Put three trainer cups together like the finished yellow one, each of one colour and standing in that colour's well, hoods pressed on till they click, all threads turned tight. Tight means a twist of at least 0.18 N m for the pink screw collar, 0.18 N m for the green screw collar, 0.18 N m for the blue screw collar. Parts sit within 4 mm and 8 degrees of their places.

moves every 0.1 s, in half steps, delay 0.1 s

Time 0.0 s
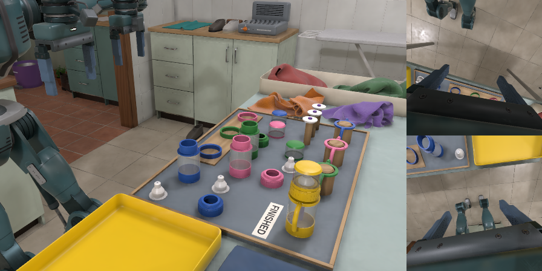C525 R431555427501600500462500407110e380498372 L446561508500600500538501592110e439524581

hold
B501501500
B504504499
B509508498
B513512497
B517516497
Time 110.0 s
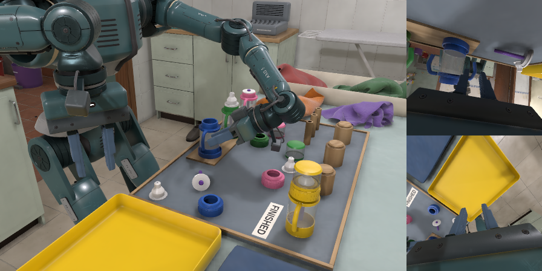C525 R458570367500600500411500455034e382519367 L506599450421555528464497407024e524541501

L514482503485520475500
L514480501485520473500
L516478497483520473500
L516478495483518473500
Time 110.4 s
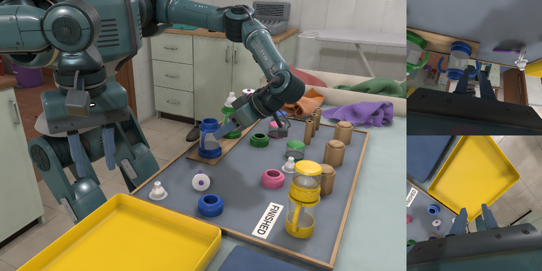C525 R458570367500600500411500455034e382519367 L509595451435570532452495413024e526533503

L516476495481518475500
L514474493481518475500
L514470491481516475500e503446512
L515470489479516475500
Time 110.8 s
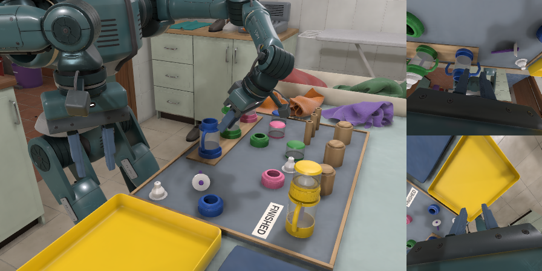C525 R458570367500600500411500455034e382519367 L513589449458586528437494422024e528520506

L515468489479518475500
L513466487479518477500
L511466486479518477500
L509464486479516477500
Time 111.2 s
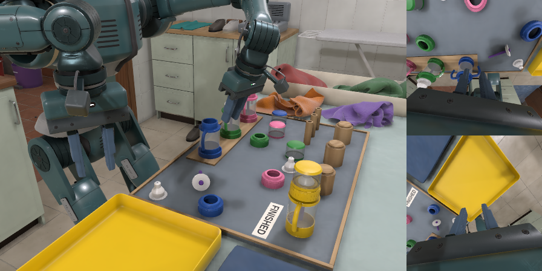C525 R458570367500600500411500455034e382519367 L516582446478596517427495432024e529510511

L509460484479516477500
L507460484479516479500
L505468488483512483500
L502478492489510487500
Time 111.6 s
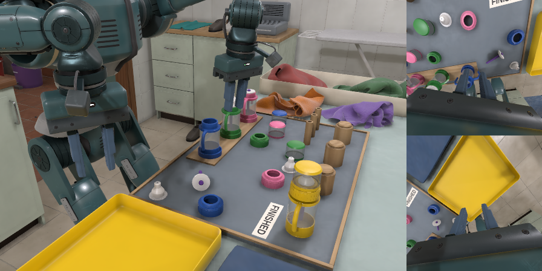C525 R458570367500600500411500455034e382519367 L518574443496600504418499442024e528502515

L500490496
L500496498
L500500500500500500500
L500500500
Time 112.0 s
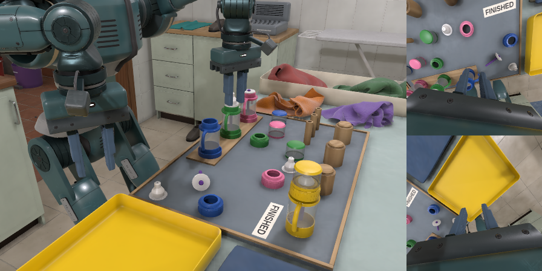C525 R458570367500600500411500455034e382519367 L518572443500600500417500445024e528501516

L500502498500500500506
L494514492500506500500
L485530483500516498500
L473550467500526498500
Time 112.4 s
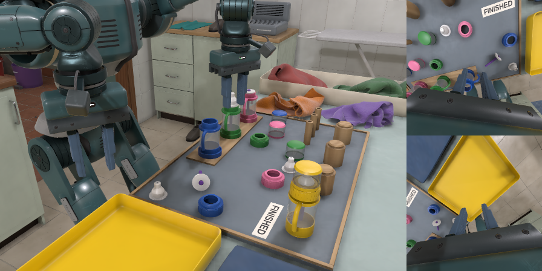C525 R458570367500600500411500455034e382519367 L516575441501600500414501450030e527502513

L464566454500532498500
L460572444500536498500
L459572440500538496500
L454574442500536498500
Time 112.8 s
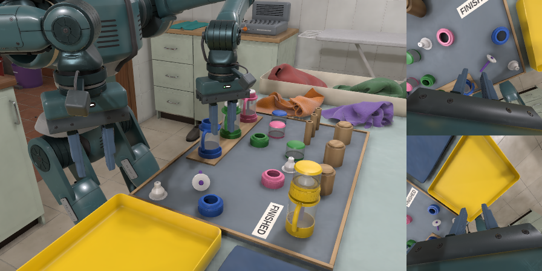C525 R458570367500600500411500455034e382519367 L509588431502600500404502471030e525509503

L452570446500534502500
L456558458500528504500
L465540474500518504500
L480520489500508502500
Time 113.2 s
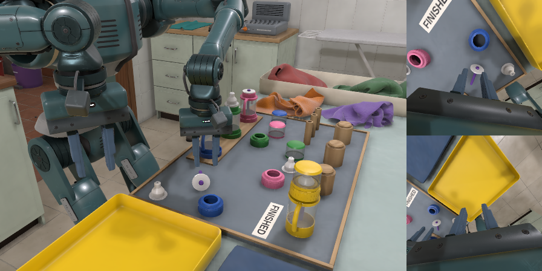C525 R458570367500600500411500455034e382519367 L499603420500600501400500495030e516522489

hold
hold
L496516500500500500500
L492532498502502500500
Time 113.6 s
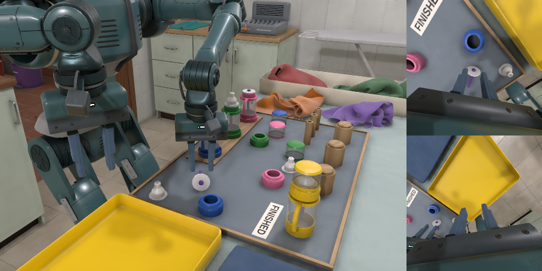C525 R458570367500600500411500455034e382519367 L498604420500600501400500496030e516524488

L490538498
L490538498
L494542500
L498542500
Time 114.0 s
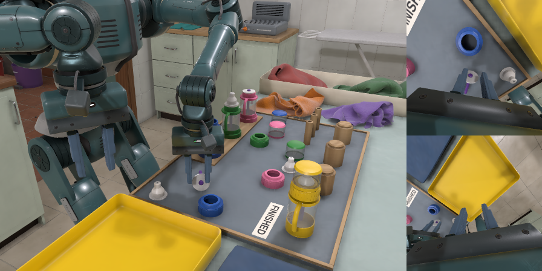C525 R458570367500600500411500455034e382519367 L496613419500600502400500496030e514529486

L500532502
L500516500
hold
L500500500
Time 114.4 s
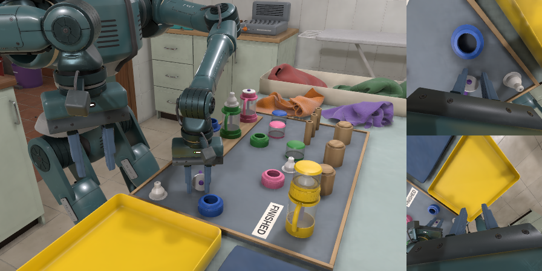C525 R458570367500600500411500455034e382519367 L496618419500600501400500496030e513532485

L500500500502502500477
hold
L500500500500500500500
hold
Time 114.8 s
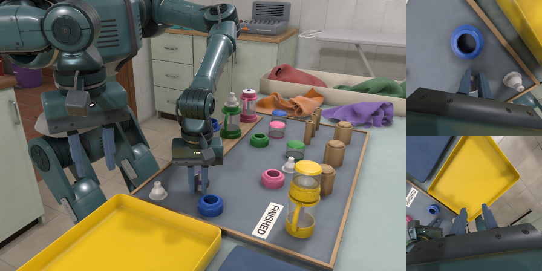C525 R458570367500600500411500455034e382519367 L496618419500600502400500497007e513532485

hold
hold
L500498500
L500494500
